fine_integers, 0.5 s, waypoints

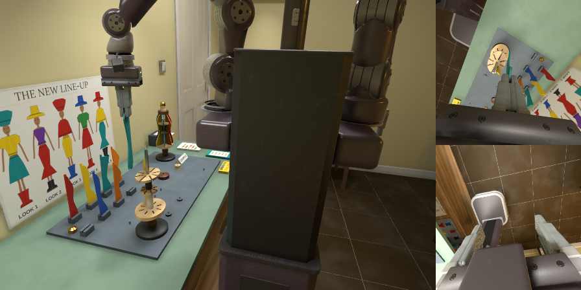R 303 -280 350, 0 0 -100, 0 -100 0, 94. L -88 428 445, 0 1 -100, -33 94 0, 3. Base. Camera -712 -6 621, 90 24 -35, 26 -96 2
30317,-27964,35015,-31416,-3,13,9400,-8844,42762,44511,-5240,30942,82,319,0,0,0

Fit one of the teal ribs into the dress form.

30310,-27966,35015,-31414,-2,26,9400,-7097,40396,43120,-397,31417,22,19,-4,0,0
